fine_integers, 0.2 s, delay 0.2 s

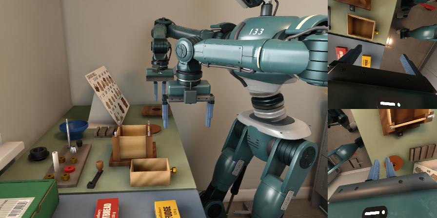R 343 -221 196, 1 -2 -100, 94 -34 1, 18. L 402 124 204, -5 -12 -99, -94 34 0, 110. Base. Camera 735 728 444, -38 -88 -28, -92 40 0
34348,-22133,19557,25502,17979,-86,1771,40210,12394,20399,17398,-24777,1109,11000,0,0,0

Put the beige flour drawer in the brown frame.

28806,-28879,22667,25497,17979,-235,1771,41917,9492,16128,24773,-17119,2650,11000,-17,16,-1
